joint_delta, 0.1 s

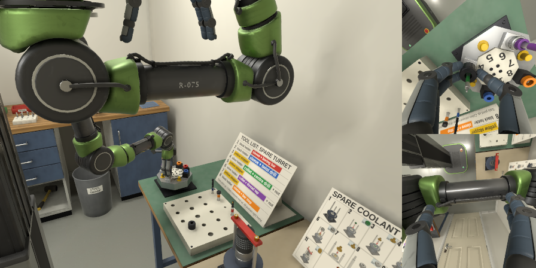R joints 0 79 130 0 111 0, 257 -222 1616, 0 0 -100, 100 0 0, 126, tips 0 -75 146, 12 74 147, -12 74 147. L joints 28 2 88 -19 -56 -149, 468 457 918, -2 -1 -100, 61 80 -2, 23, tips 0 21 145, 12 -19 146, -12 -19 146. Torso joints 812. Base. Camera 85 -691 1639, 41 82 -39, 90 -44 0

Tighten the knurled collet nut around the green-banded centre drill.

R500500500500501500500 L518490511582538366487t500500500 B500500500
